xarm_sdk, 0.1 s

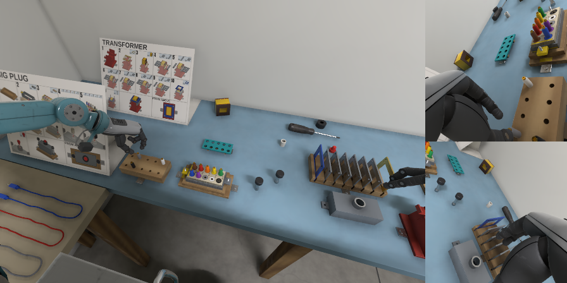R 384 -335 194, 0 -1 -100, 87 50 0, 96, tips 15 -12 123, 21 106 124, 4 106 125. L 453 370 86, 0 0 -100, -76 65 0, 9, tips 15 -30 124, 15 -64 125, 7 -43 74. Base. Head 15 48. Camera 120 21 578, 65 17 -74, 26 -97 0
right.set_servo_cartesian([384.0, -334.5, 193.9, 179.9, 0.4, 120.0])
right.set_gripper_position(850)
right.move_thumb(15.0, -12.0, 123.1)
right.move_index(21.2, 105.6, 124.3)
right.move_middle(4.1, 106.3, 125.3)
left.set_servo_cartesian([452.6, 370.1, 85.6, -180.0, 0.0, -130.3])
left.set_gripper_position(78)
left.move_thumb(15.0, -29.7, 124.1)
left.move_index(15.4, -63.8, 125.2)
left.move_middle(6.6, -43.3, 74.1)
base.move(0.0, 0.0, 0.0)
head.move(15.1, 48.0)

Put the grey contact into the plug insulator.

right.set_servo_cartesian([384.0, -334.6, 193.8, 180.0, 0.4, 120.0])
left.set_servo_cartesian([453.4, 374.5, 61.3, -180.1, 0.1, -130.4])
left.move_thumb(15.2, -29.8, 124.1)
left.move_index(15.3, -63.8, 125.1)
left.move_middle(6.6, -43.3, 73.8)
base.move(0.1, -0.2, 0.0)
